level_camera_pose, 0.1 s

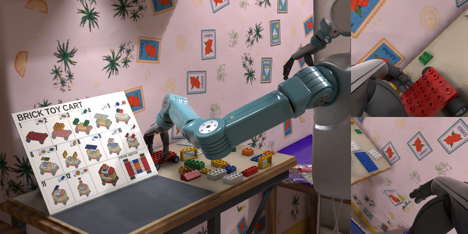R 478 324 1973, 0 100 0, -86 0 51, 96, tips 15 -12 123, 21 106 124, 4 106 125. L -77 542 1706, 0 100 1, 74 1 -68, 57, tips 15 -10 125, 23 -82 125, 6 -82 125. Base. Camera 585, -1 23 97, 100 2 0
R620581743500600500414500551096t500500500i500500500m500500500 L481635676500600501574501432057t500500500i500500500m500500500 B500500500

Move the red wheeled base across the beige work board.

L481633676500600501574501433042t503462491i498521497m499520495
